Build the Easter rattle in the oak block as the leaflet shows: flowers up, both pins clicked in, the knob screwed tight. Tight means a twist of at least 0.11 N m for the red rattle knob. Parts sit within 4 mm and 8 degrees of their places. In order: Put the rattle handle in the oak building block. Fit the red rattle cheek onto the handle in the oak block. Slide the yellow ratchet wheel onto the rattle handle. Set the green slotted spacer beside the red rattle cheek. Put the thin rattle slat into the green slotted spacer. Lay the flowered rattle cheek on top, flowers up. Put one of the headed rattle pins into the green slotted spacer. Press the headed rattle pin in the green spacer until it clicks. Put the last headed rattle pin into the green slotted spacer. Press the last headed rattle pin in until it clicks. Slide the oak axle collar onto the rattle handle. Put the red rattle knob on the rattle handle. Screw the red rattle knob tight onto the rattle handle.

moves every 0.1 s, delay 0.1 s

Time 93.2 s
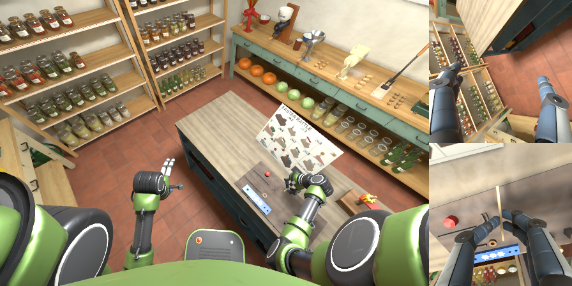C557 R610726324500600499543499410000t500492645i512509647m488509646e559658246 L452680324503572569496570428126t500575645i512426647m488426647e447650215

R580471475497534500500
R580471474497535500500
R580471474497535500500
R580471474497535500500
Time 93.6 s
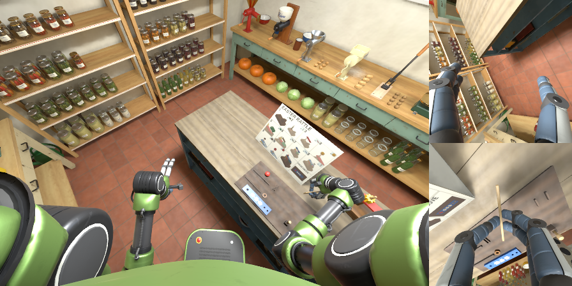C557 R635717316497600496506497400000t500492645i512509647m488509646e566657251 L452680324503572569496569428126t500575645i512426647m488426647e446650215

R581470474497535499500
R581470474497534499500
R580470475497534499500
R580470475497534500500
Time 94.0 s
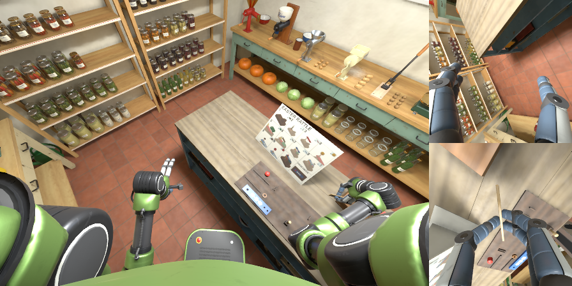C557 R661707308495600495467493406000t500492645i512509647m488509646e579655256 L452680324503572569496569428126t500575645i512426647m488426647e446650215

R580471475497535500500
R580477474497535500500
R578486475497534499500
R569498477498530499500
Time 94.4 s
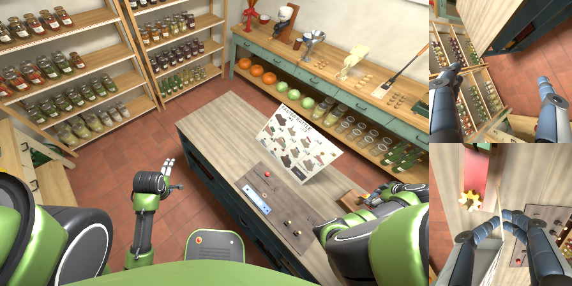C557 R688699300492599494433490426000t500492645i512509647m488509646e597648260 L452680324503572569496569428126t500575645i512426647m488426647e446650215

R556508481498525499500
R536512487499516499500
R519510493499509499500
R506506497
